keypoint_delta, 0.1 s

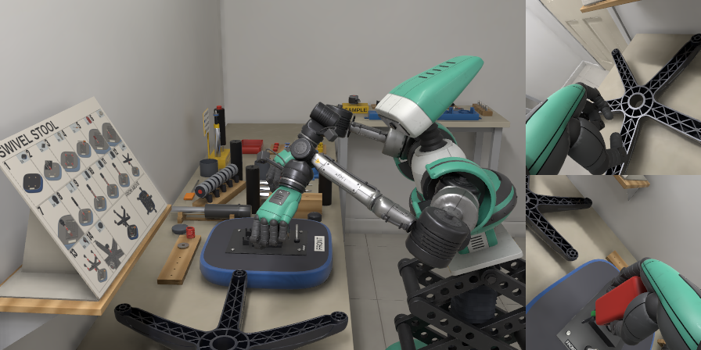R 60 523 1405, 0 100 -1, -97 0 -23, 33, tips -3 23 121, 21 68 125, 6 75 126, -15 75 122, -28 68 109. L 1 544 1109, -6 100 3, 59 2 81, 11, tips 18 -29 106, 17 -65 108, 7 -43 74, -10 -40 66, -21 -39 59. Base. Camera 777, -1 32 95, 100 2 0

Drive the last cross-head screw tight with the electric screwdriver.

R526504496488500496515500508t515543483i499476491m499481494r503492499l500500500 L500500500497500497503500504t500499501i500500500m499500499r500500500l500500500 B500500500
